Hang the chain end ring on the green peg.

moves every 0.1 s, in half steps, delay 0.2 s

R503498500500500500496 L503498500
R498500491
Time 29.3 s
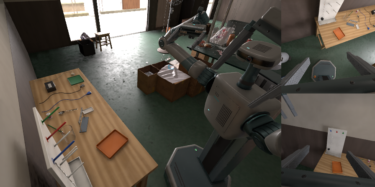C538 R550565435441531425423506563128e553597540 L561554331464593512461473588128e617549268

R489504478502502499491
R470512454502504496500
R451520426502508496490 L503500497
R434526406503510495500
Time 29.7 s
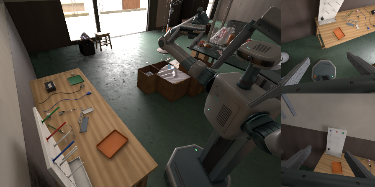C538 R549566434441532426423506563115e552597539 L561554331464593512461473588128e617548268

R425530393503512495489
R422530390503512495500
R421532389503510495490
R419532390505510496500
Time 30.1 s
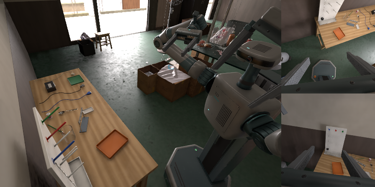C538 R538570418438535430427508568094e542592528 L561554330464593512461473588128e617549268

R419532390503510497489
R418532391503510497500
R416532393503510497490
R416534393504510499500e450508400
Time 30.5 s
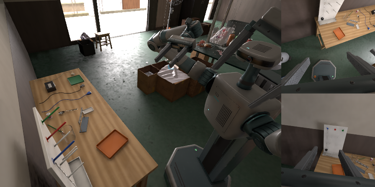C538 R524576400436539434431508572073e530589510 L561554330464593512461473588128e617548268

R415534394504508499489
R415532394504508502500
R413532395503508500490
R413534395504508502500
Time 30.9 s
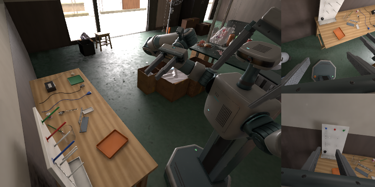C538 R511581384433541438435507575052e521589493 L561554330464593512461473588128e617549268

R412534397503506500489
R412534397504506502500
R410534398504504502490e480522411
R410534398504504502500e484520413
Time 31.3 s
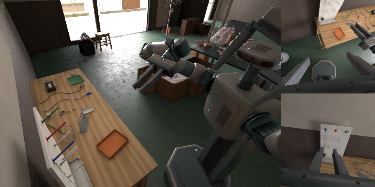C538 R495587364431544442438505578031e515592476 L561554330464593512461473588128e617549268

R409534399503504500500
R409534399503504500500
R409534399503502500500
R409536402504502502500
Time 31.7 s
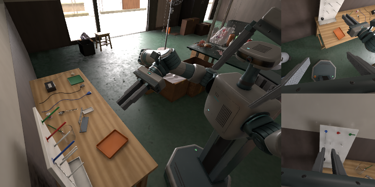C538 R480593346430546445440503580021e512595461 L561554330464593512461473588128e617549268

R407536403
R407538406503500503500
R404542409
R406548417
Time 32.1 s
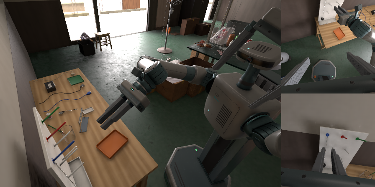C538 R465600328429547447441501580021e512599445 L561554330464593512461473588128e617549268

R410550428
R422548441
R433542455
R451530468
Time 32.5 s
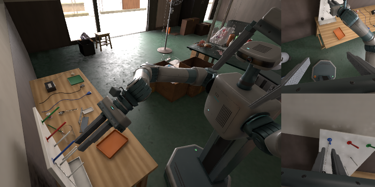C538 R449608314429547448440500580021e514604429 L561554330464593512461473588128e617548268

R467520481
R481510493
R492504499
R497500503500500500500
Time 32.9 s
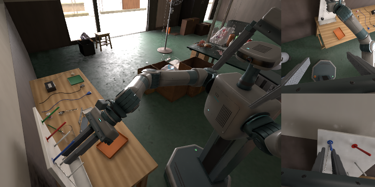C538 R441614308429547447440500580021e516607421 L561554330464593512461473588128e617548269

hold
hold
hold
R503496503
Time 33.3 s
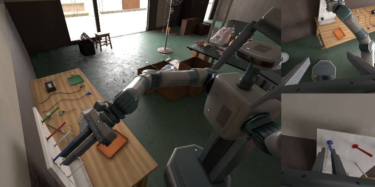C538 R440614307429547447440500580021e516608420 L561554330464593512461473588128e617548269

hold
R504494505
R505494506
hold
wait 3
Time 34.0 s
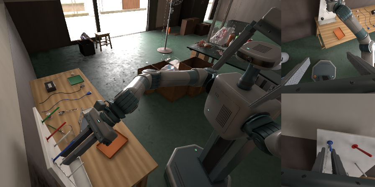C538 R441614308429547447440500580021e516608420 L561554330464593512461473588128e617548268

R500498503
R497500500500500500497
R496502498
R495504497
R493504498
R493504498498500501500
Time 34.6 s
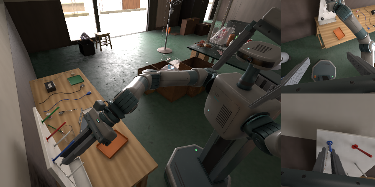C538 R440614307429547447440500580018e516608419 L561554330464593512461473588128e617548268

R493504498
R493504498
R495502497
R495502497
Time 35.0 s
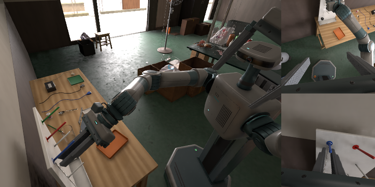C538 R438615307429547447440500580018e517608418 L561554330464593512461473588128e617548268

R495502497
R494500500
R497498500
R497498500
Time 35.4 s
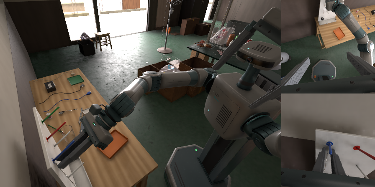C538 R437616305429547447440500580018e517609416 L561554330464593512461473588128e617548268

R497498500
R497498500
R503498503
hold
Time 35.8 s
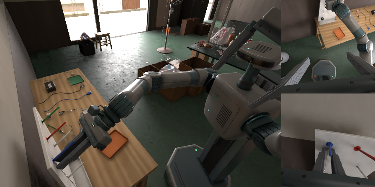C538 R436616305429547447440500580018e518609415 L561554330464593512461473588128e617548268

hold
hold
hold
hold
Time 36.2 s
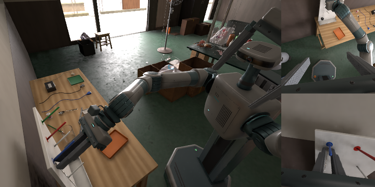C538 R436616305429547447440500580018e518609416 L561554330464593512461473588128e617548268

R501498502500500500482
hold
hold
hold
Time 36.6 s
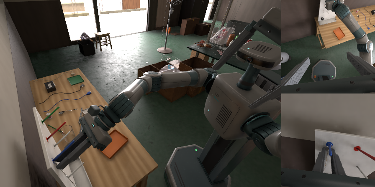C538 R436616305429547447440500580016e518609416 L561554330464593512461473588128e617548268

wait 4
R505492506
R511486509
R519480515
R524476521
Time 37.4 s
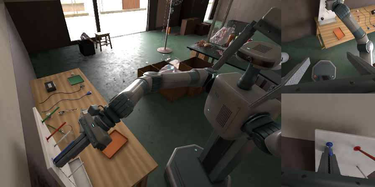C538 R436616305429547447440500580002e518609415 L561554330464593512461473588128e617548268

R530474525
R532474525
R534474526
R532476525
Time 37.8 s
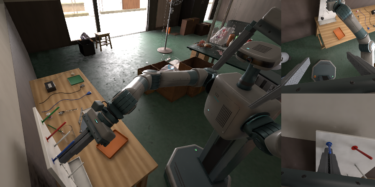C538 R439613307429546447440500580002e516607419 L561554330464593512461473588128e617548268

R532476525
R532476525
R534476526
R534476526
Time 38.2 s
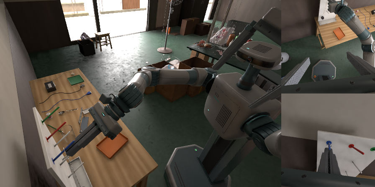C538 R445609311429546447441500580002e515606424 L561554330464593512461473588128e617548268

R534474526
R534474526
R525476531
R515480538
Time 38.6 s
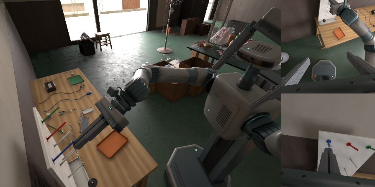C538 R450606315429546447440500580002e514604429 L561554330464593512461473588128e617548268

R496486546
R477492555
R462496566
R451498572
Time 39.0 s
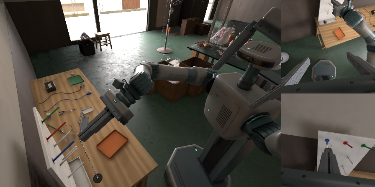C538 R452602321429547447441500580002e513602434 L561554330464593512461473588128e617548268

R448498577
R445498580
R445496583
R445496583
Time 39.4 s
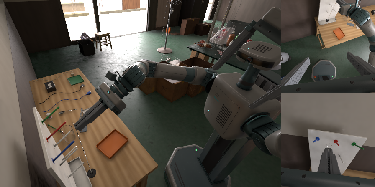C538 R445602331429547447440500580002e511604443 L561554330464593512461473588128e617548268

R445498580
R448498577
R455498567
R464498556
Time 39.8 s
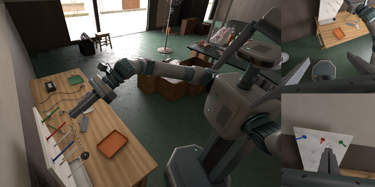C538 R435602345429547447440500580002e510606453 L561554330464593512461473588128e617549268

R475498541
R486496526
hold
hold
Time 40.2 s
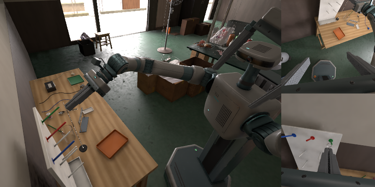C538 R428602354429547447440500580002e510607459 L561554330464593512461473588128e617549268

hold
R503498503
hold
hold
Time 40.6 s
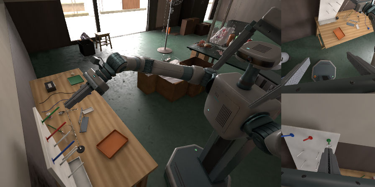C538 R427602355429547447440500580002e510607460 L561554330464593512461473588128e617549268

hold
hold
hold
hold
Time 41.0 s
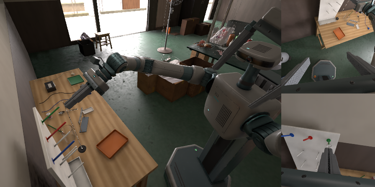C538 R427602356429547447440500580002e510607460 L561554330464593512461473588128e617549268

hold
hold
hold
hold
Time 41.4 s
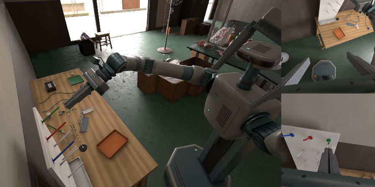C538 R427602356429547447440500580002e510607460 L561554330464593512461473588128e617549268

R497502497
R492506494
R484512488
R477516483
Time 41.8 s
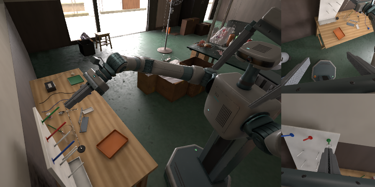C538 R427602355429547447440500580002e510607460 L561554330464593512461473588128e617549268

R474518480
R472520480
R470520481
R472520480
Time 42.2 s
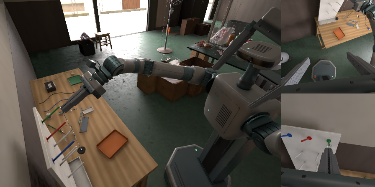C538 R423605352429547447440500580002e509608456 L561554330464593512461473588128e617549268

R472520480
R473518481
R473518481
R474518483
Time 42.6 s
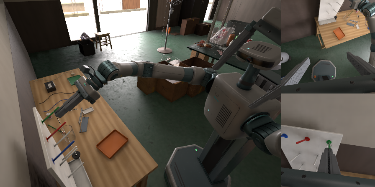C538 R418609349429547447440500580002e509610450 L561554330464593512461473588128e617549268

R476516481
R477516486
R480512486
R484512490
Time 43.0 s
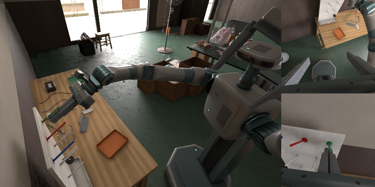C538 R413612345429547447440500580002e510611444 L561554330464593512461473588128e617549268

R489508494
R496506498
hold
hold
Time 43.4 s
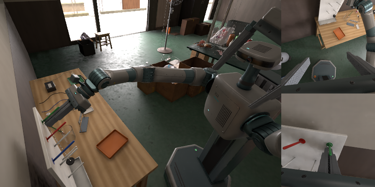C538 R410615342429547447440500580002e510611439 L561554330464593512461473588128e617549268

hold
hold
hold
hold
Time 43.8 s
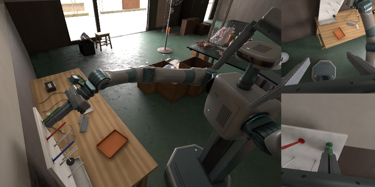C538 R409615342429547447440500580002e510612439 L561554330464593512461473588128e617548268

R503498503500500500528
hold
hold
hold
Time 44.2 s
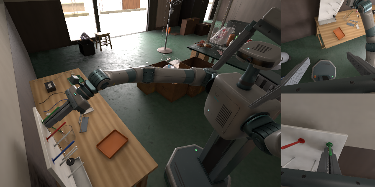C538 R409615342429547447440500580019e510612439 L561554330464593512461473588128e617549268

hold
R504498505
R509496508
R530490522
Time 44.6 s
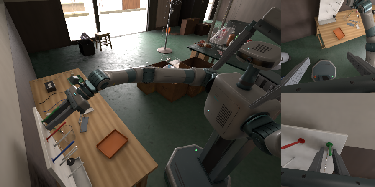C538 R409616342429547447440500580030e510612439 L561554330464593512461473588128e617549268

R551482537
R572474554
R582470563
R586470565
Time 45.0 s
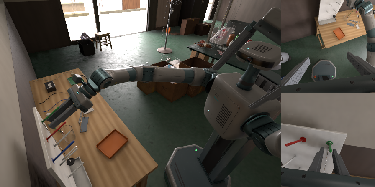C538 R413614345429547448441500580030e509612444 L561554330464593512461473588128e617549268

R581472559e503492585
R565478547
R545484533
R526492517
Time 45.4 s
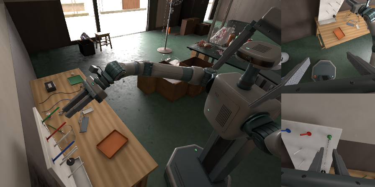C538 R425610354428546448441500581030e509612461 L561554330464593512461473588128e617549268

hold
hold
hold
R503496503
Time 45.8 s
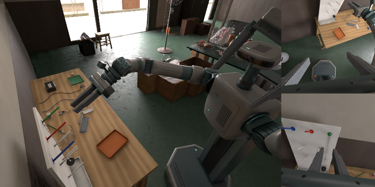C538 R432608359429547447441500580030e509611466 L561554330464593512461473588128e617548268

hold
hold
hold
hold
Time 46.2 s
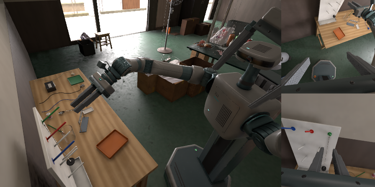C538 R432608359429547447440500580030e509611466 L561554330464593512461473588128e617548268

hold
hold
hold
hold
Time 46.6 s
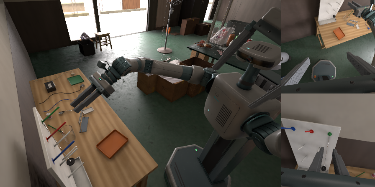C538 R432608359429547447440500580030e509611466 L561554330464593512461473588128e617548268

done
